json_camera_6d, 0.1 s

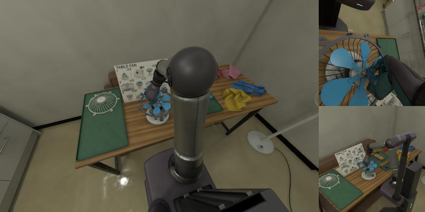R -39 -43 713, -6 28 96, -55 79 -26, 2, tips 17 34 106, 18 57 108, 6 45 63, -10 43 56, -22 42 51. Base. Camera 707, 0 -62 -79
{"arm": {"position": [-0.039, -0.043, 0.713], "rotation": [0.833, 0.542, -0.108, -0.550, 0.794, -0.260], "gripper": 0.002, "thumb": [0.017, 0.034, 0.106], "index": [0.018, 0.057, 0.108], "middle": [0.006, 0.045, 0.063], "ring": [-0.010, 0.043, 0.056], "little": [-0.022, 0.042, 0.051]}, "base": [0.000, 0.000, 0.000]}

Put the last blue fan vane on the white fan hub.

{"arm": {"position": [-0.038, -0.039, 0.713], "rotation": [0.835, 0.535, -0.124, -0.548, 0.792, -0.270], "gripper": 0.000, "thumb": [0.019, 0.041, 0.103], "index": [0.020, 0.049, 0.104], "middle": [0.006, 0.045, 0.063], "ring": [-0.010, 0.043, 0.056], "little": [-0.022, 0.042, 0.051]}, "base": [0.000, 0.000, 0.000]}
